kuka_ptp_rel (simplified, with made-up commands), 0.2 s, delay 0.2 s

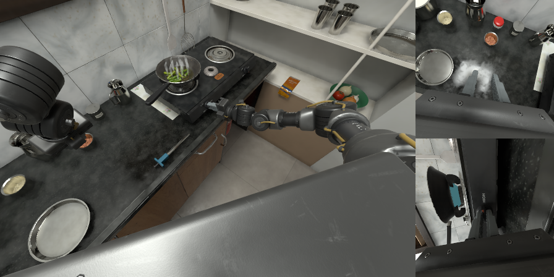R joints 50 41 -92 81 16 -7 -33, 670 -204 64, 78 52 -33, -18 -32 -93, 9. L joints 125 18 -131 137 -74 -11 61, 464 277 276, 38 33 -86, 65 -76 0, 31. Torso joints 819. Base. Head -17 58. Camera 117 -21 681, 51 -15 -85, -29 -96 0

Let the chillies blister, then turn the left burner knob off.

R: GRIP(6.6)
